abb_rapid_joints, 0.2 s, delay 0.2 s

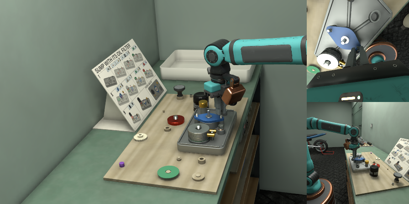R joints 28 -7 106 0 81 -160, 528 -245 106, 0 0 -100, -74 -67 0, 12. Camera 385 1150 788, 25 -88 -41, -97 -23 -10
MoveAbsJ [27.8,-6.6,105.9,0.2,80.5,-159.9], vmax, fine, tool0;
g_MoveTo 12.0;

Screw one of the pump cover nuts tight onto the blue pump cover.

MoveAbsJ [27.8,-6.5,106.9,0.3,79.4,-159.8], vmax, fine, tool0;
g_MoveTo 0.0;
